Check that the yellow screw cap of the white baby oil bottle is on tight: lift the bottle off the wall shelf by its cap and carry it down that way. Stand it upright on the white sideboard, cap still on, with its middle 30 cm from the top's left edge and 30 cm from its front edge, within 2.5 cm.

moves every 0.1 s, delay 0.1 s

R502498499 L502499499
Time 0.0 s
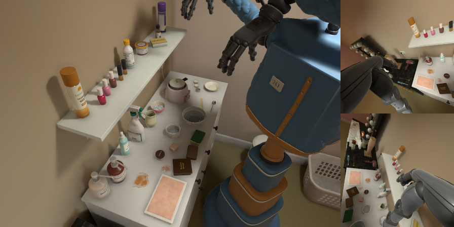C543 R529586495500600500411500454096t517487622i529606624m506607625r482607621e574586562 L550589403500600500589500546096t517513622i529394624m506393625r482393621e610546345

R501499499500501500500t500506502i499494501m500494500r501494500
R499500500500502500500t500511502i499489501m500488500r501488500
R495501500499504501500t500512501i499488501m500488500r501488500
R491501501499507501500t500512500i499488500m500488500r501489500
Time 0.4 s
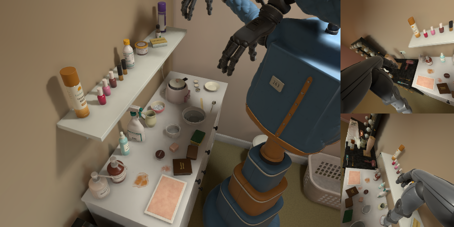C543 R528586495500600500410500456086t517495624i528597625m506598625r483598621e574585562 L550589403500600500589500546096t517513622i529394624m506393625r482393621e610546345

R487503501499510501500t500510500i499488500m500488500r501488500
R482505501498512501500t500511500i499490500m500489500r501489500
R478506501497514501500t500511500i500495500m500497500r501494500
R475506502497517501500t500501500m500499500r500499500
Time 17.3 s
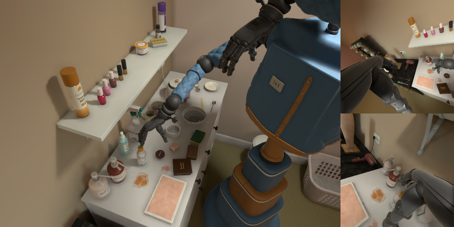C543 R478714427504597475401501488096t517488622i529605624m506606625r482607621e545654507 L550589403500600500589500546096t517513622i529394624m506393625r482393621e610545345

hold
hold
hold
hold
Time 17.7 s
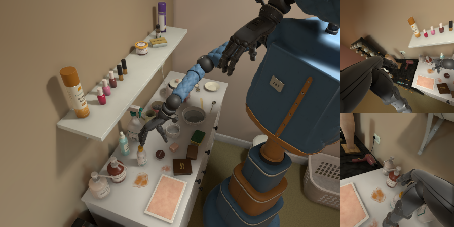C543 R479713427504597475401501488096t517488622i529605624m506606625r482607621e545654507 L550589403500600500589500546096t517513622i529394624m506393625r482393621e610545345

hold
hold
hold
hold
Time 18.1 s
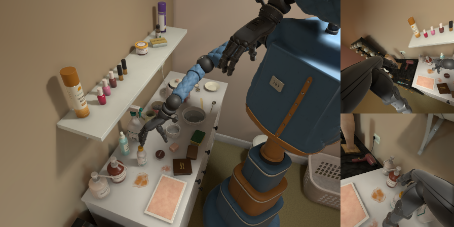C543 R479713427504597475401501488096t517488622i529605624m506606625r482607621e545654507 L550589403500600500589500546096t517513622i529394624m506393625r482393621e610545345

done
